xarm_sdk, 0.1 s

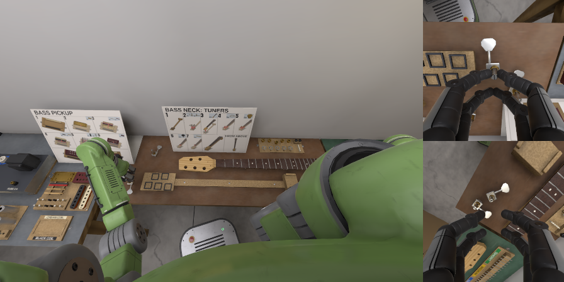R 160 -633 133, 1 0 -100, 94 33 1, 25, tips 18 -21 146, 18 21 147, -18 21 147, -18 -21 147. L 454 292 77, 1 0 -100, 31 95 1, 6, tips 18 12 145, 18 -10 145, -18 -5 146, -18 5 146. Base. Head -16 57. Camera 100 -20 781, 52 -15 -84, -28 -96 0
right.set_servo_cartesian([160.1, -633.1, 132.8, 179.7, 0.0, 109.5])
right.set_gripper_position(172)
right.move_thumb(18.4, -20.6, 146.4)
right.move_index(18.4, 20.8, 146.7)
right.move_middle(-18.4, 20.8, 146.7)
right.move_ring(-18.4, -20.8, 146.7)
left.set_servo_cartesian([454.2, 292.2, 76.9, 179.6, 0.4, 161.7])
left.set_gripper_position(41)
left.move_thumb(18.4, 12.3, 145.4)
left.move_index(18.4, -9.8, 145.2)
left.move_middle(-18.4, -5.4, 146.2)
left.move_ring(-18.4, 5.5, 146.2)
base.move(0.0, 0.0, 0.0)
head.move(-16.0, 57.0)

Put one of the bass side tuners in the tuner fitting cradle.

right.set_servo_cartesian([159.9, -633.5, 132.5, 179.6, -0.1, 109.5])
right.set_gripper_position(171)
right.move_thumb(18.4, -20.7, 147.1)
right.move_index(18.4, 21.5, 146.8)
right.move_middle(-18.4, 21.5, 146.8)
right.move_ring(-18.4, -21.5, 146.8)
left.set_servo_cartesian([439.4, 257.0, 90.5, 177.5, 2.3, 161.6])
left.set_gripper_position(0)
left.move_thumb(18.4, 1.3, 140.4)
left.move_index(18.4, 5.2, 138.2)
left.move_middle(-18.4, 13.6, 136.2)
left.move_ring(-18.4, -13.5, 136.2)
base.move(0.1, 0.0, 0.0)
